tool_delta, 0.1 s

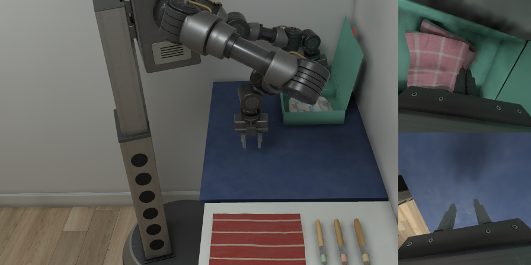R 91 1010 1343, 1 99 11, 100 0 -9, 41. L 408 1062 1814, 19 98 2, 98 -19 -7, 3. Base. Camera 1093, -5 57 82, 100 9 0

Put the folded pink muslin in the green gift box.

R500500500 L499502500501500501502 B500500500
